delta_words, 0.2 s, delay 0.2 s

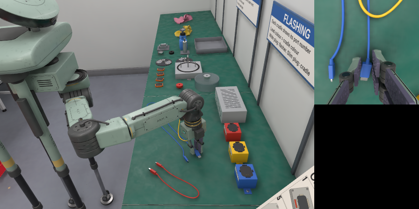R 91 704 678, 7 100 4, 87 -8 48, 18. Base. Camera 1525, -5 57 82, 100 9 0

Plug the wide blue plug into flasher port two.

R right 3 down 2 away 1 tipnear 2 tipleft 4 close 5 B500500500
